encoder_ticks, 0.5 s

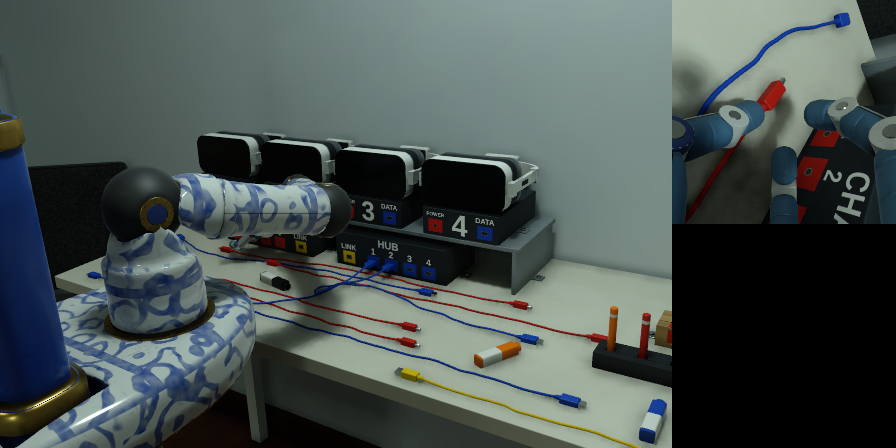R joints 19 105 86 72 -58 41 0, 600 372 46, 2 82 -57, 86 27 43, 30, tips 0 -23 147, 20 12 147, -20 12 147. Torso joints 574. Base. Camera -520 -771 612, 75 57 -33, 58 -81 -6
2265,3246,3028,2863,1385,2513,2053,30,0,-23,147,20,12,147,-20,12,147,574,0,0,2048

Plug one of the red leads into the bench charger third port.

2169,3268,3056,2745,1420,2557,1969,30,0,-24,146,19,11,147,-20,12,147,575,0,0,2048
